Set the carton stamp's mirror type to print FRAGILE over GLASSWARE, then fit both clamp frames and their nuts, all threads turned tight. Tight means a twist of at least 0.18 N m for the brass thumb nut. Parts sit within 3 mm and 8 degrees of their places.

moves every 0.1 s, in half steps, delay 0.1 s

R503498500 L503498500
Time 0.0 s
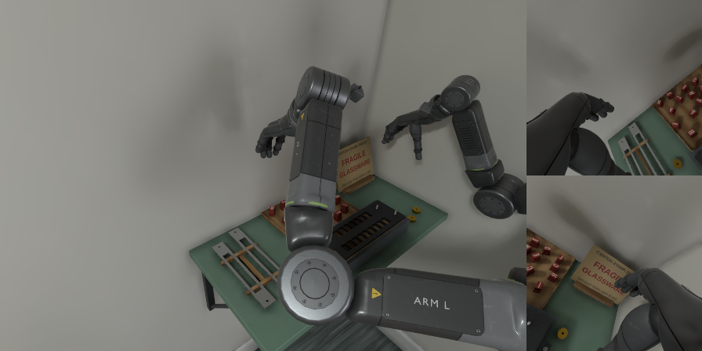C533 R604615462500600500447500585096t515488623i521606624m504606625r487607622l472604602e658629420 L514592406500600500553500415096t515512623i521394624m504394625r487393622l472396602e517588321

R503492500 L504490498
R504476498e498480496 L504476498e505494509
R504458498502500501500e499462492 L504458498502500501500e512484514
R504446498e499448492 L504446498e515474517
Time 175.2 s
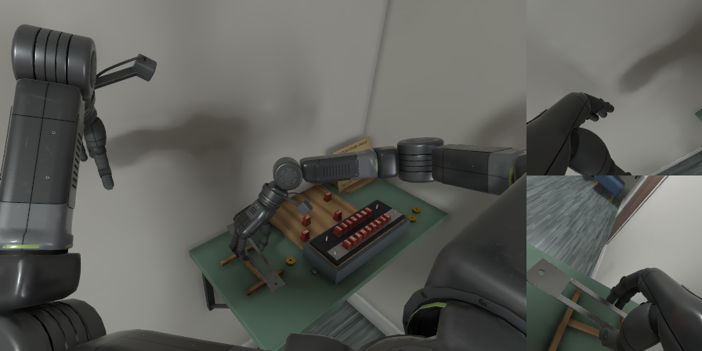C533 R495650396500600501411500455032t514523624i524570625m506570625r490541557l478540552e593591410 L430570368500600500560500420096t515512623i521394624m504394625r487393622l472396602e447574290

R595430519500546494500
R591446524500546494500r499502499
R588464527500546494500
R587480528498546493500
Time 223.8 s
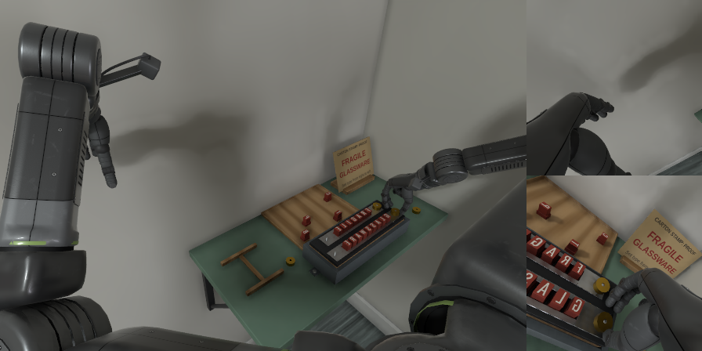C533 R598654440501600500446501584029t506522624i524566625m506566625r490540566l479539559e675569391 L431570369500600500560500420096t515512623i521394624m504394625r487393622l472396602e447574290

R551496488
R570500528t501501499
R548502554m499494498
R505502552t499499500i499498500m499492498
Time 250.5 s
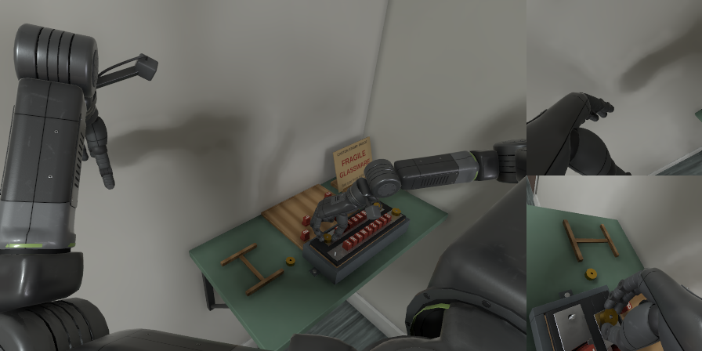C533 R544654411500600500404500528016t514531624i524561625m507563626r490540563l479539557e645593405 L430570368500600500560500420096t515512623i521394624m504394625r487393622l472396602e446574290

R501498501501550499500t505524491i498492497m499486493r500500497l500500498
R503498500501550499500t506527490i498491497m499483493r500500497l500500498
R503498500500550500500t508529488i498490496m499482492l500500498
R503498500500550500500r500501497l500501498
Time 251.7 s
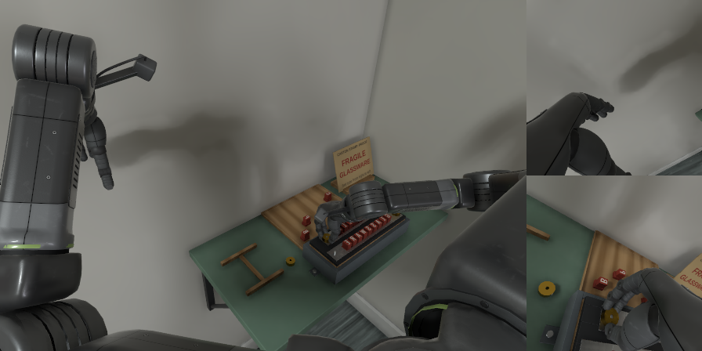C533 R543654411500600500465500594015t509532624i525559624m508564626r490541556l478541551e631609400 L430570368500600500560500420096t515512623i521394624m504394625r487393622l472396602e446574290

hold
R503498500500500500500t516529488
hold
Rt517529488i497489496
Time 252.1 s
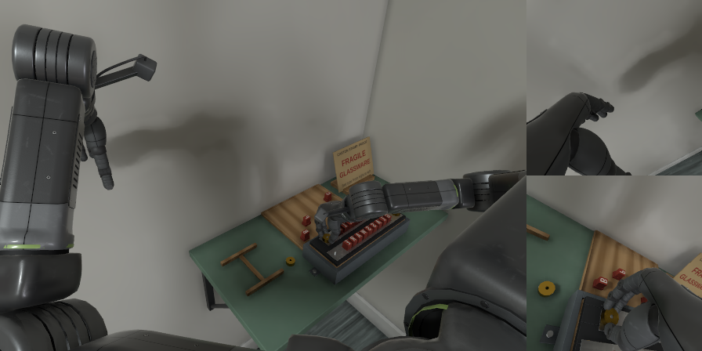C533 R543654410500600500465500594015t510532624i525560625m508564626r490543556l478541551e631610400 L430570368500600500560500420096t515512623i521394624m504394625r487393622l472396602e446574290

hold
Rt513525490i497490496m498483492
Rt505511497i498496498m499492497
Rt498500500i499500500m500501500
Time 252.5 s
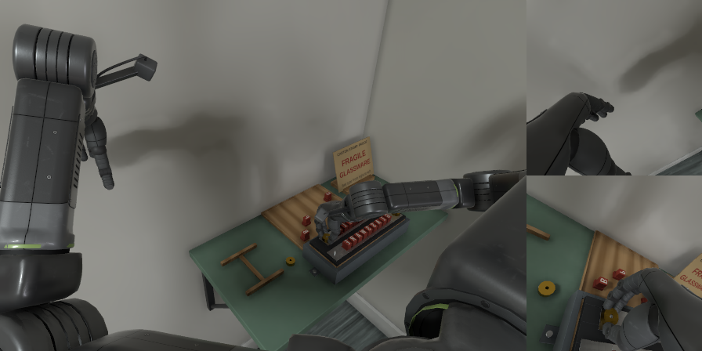C533 R543654411500600500464500593016t513532624i525560625m508564626r490543556l478541551e631609400 L430570368500600500560500420096t515512623i521394624m504394625r487393622l472396602e446574290

Rt499499500i500501500
R504498501500502500500t500499500i500502500m500501500
R503496500t500499500i500502500m500502500
R501492499t500496500i500504500m500504500
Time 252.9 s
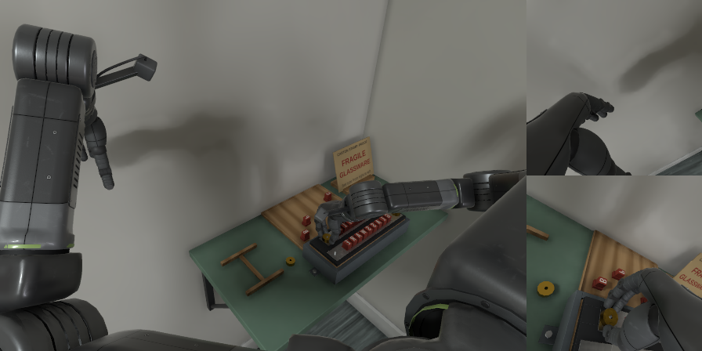C533 R543654411500600500465500594021t511529624i525563625m508566626r490543556l478541551e631609400 L430570368500600500560500420096t515512623i521394624m504394625r487393622l472396602e446574290

R500480497t502491499i500510500m500507499r500499502l501498503
R500470497t503492500i499509500m499505499r500498506l500498505
R489476495500488500500t503496500i499505500r500498505l500499504
R472488492500474500500m499500500r500498504l500500502
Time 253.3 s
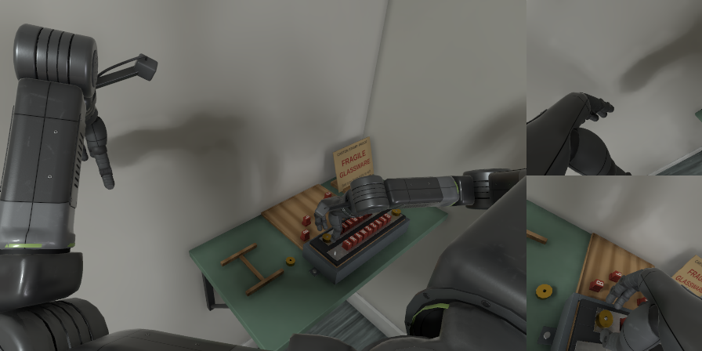C533 R543650411500600500465500594036t513521624i525572625m507572625r490541559l478539554e630609401 L430570368500600500560500420096t515512623i521394624m504394625r487393622l472396602e447574290

R447508486499452499500t501501500r500498503l501500502
R426526479499432499500r500499503
R417546476500424500500l500500502e469494509
R419558478500426503500r500500502l500500502
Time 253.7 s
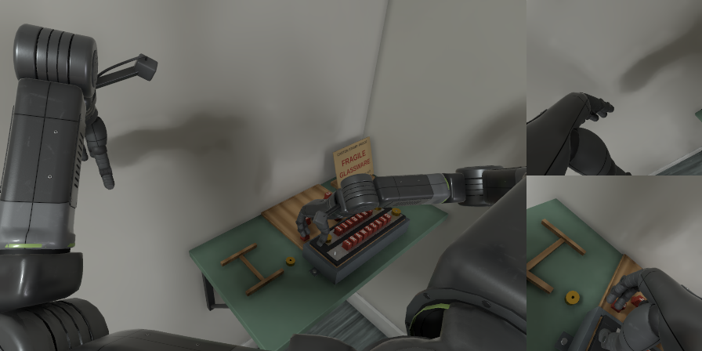C533 R530653407501600500432501573035t514522624i524572625m507572626r490539563l479539557e626608403 L430570368500600500560500420096t515512623i521394624m504394625r487393622l472396602e447574290

R439550483500444503500r500500502
R462534488500462503500l500500502
R481516493500480503500r500501501
hold
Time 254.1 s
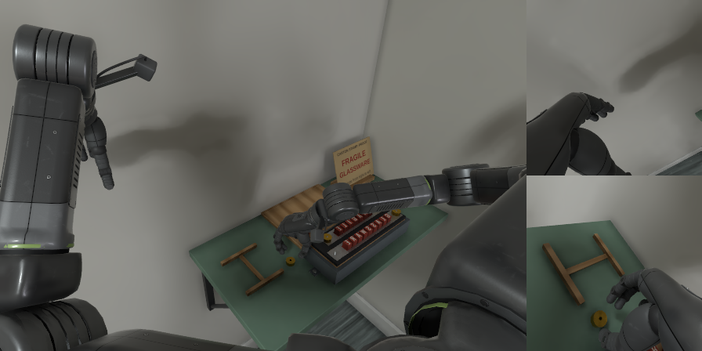C533 R519663405501600500410500544035t514522624i524572625m506572626r490539565l478539559e620607404 L430570368500600500560500420096t515512623i521394624m504394625r487393622l472396602e447574290

R501500499
hold
hold
R501498499
R501504499
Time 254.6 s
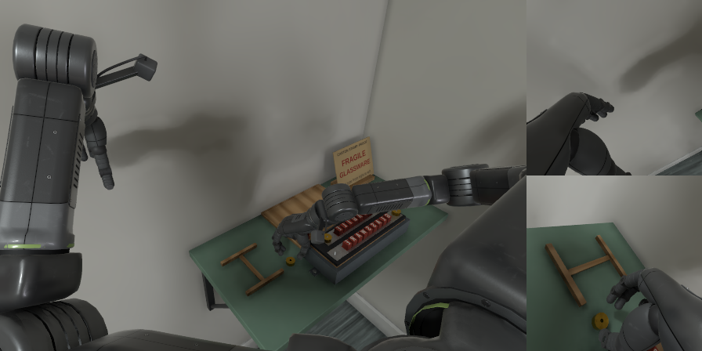C533 R518663404500600500410500543035t514522624i524572625m506572626r490540566l478539559e619608404 L430570368500600500560500420096t515512623i521394624m504394625r487393622l472396602e447574290

R503518497
R504528499
R503530500
R501524499
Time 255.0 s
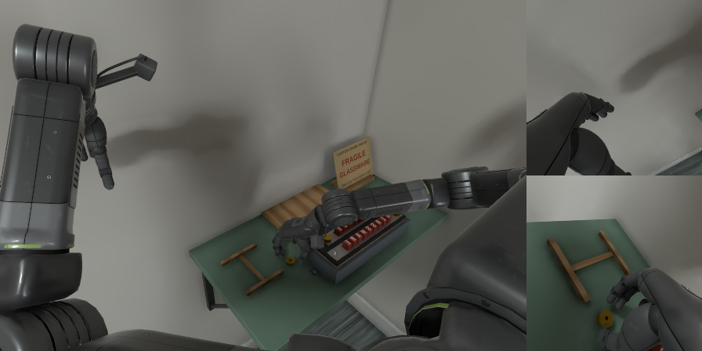C533 R519667404500600500410500543035t514522624i524572625m506572626r490540566l478539559e619609403 L430570368500600500560500420096t515512623i521394624m504394625r487393622l472396602e446574290

R501512499
R501502499500500500500
hold
Rt501500500
Rt501504500i499497500m500495500
Ri499496500
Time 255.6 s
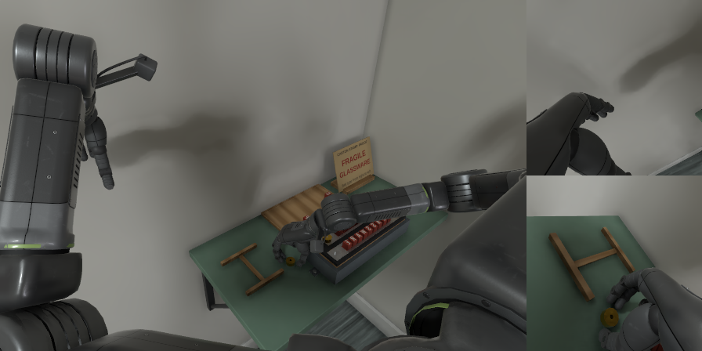C533 R519670404500600500410500543035t514522624i524572625m506572625r490540566l478539559e619610402 L430570368500600500560500420096t515512623i521394624m504394625r487393622l472396602e447574290

Rm500495500
Rt500503500i500497500m500495500
Rt500503500i500497500m500495500
Rt500503500i500497500m500495500
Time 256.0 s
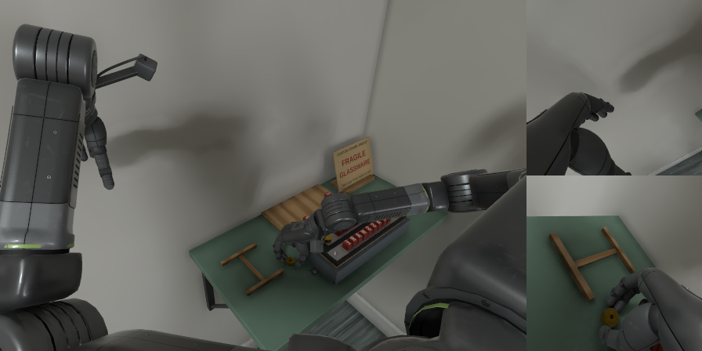C533 R519670404500600500410500543026t515526624i523568625m506566625r490540566l478539559e619610402 L430570368500600500560500420096t515512623i521394624m504394625r487393622l472396602e447574290

Rt500504500i500497500m500495500
Rt500499500i500497500m500500499
Ri500497500
Ri500497501m500501500
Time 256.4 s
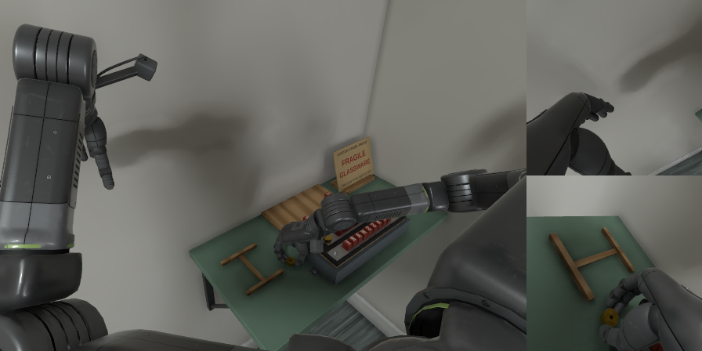C533 R518670404500600500410500543022t515527624i523564625m506563626r490540566l478539559e619610402 L430570368500600500560500420096t515512623i521394624m504394625r487393622l472396602e447574290

Ri500496500
Rt500502500i500501500
Rt500509498i500498498m500497498r500500499l501500499
Rt501516496i499495498m499494497r500500497l501500497
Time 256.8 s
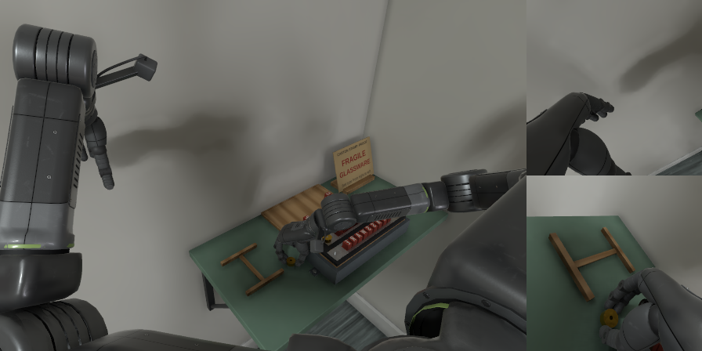C533 R519670404500600500410500543022t515526624i524562625m506564626r490540566l478539559e619610402 L430570368500600500560500420096t515512623i521394624m504394625r487393622l472396602e447574290

Rt501516496i499492498m499492497
R501494501i499492498r500500497
R501484501t501515496i499491497m500492497r500500497l501500498
R504468499l501501498
